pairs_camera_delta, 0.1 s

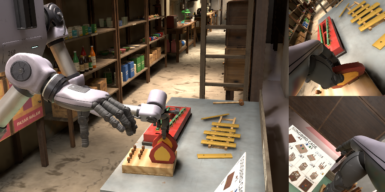R -80 86 734, 37 91 17, 91 -33 -25, 96, tips 15 -12 123, 26 105 124, 5 106 125, -16 106 122, -40 102 103. L 91 174 1481, 3 96 29, -20 29 -94, 11, tips 15 -32 124, 21 -58 125, 5 -57 126, -12 -41 58, -27 -39 53. Base. Camera 728, -3 -96 -29

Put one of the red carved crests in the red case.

R: position x=+0 y=+0 z=+0 | L: position x=-1 y=-27 z=-8 grip=-11 thumb thumb_x=+2 thumb_y=-22 thumb_z=-8 index index_x=-1 index_y=+11 index_z=-4 middle middle_x=+0 middle_y=+11 middle_z=-5 ring ring_x=+0 ring_y=+0 ring_z=-2 little little_x=+0 little_y=+0 little_z=-1 | base forward=+0 left=+0 turn_left=+0.0
